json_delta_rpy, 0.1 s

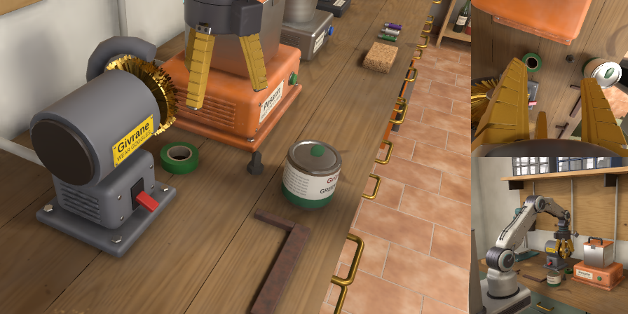R 561 7 153, 0 0 -100, -85 -52 0, 92. Camera 323 499 460, 30 -73 -61, -90 -43 7

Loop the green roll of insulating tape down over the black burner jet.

{"arm": {"position": {"x": 4.8, "y": -1.9, "z": -5.2}, "rotation": {"roll": -0.1, "pitch": 0.3, "yaw": 4.2}}}
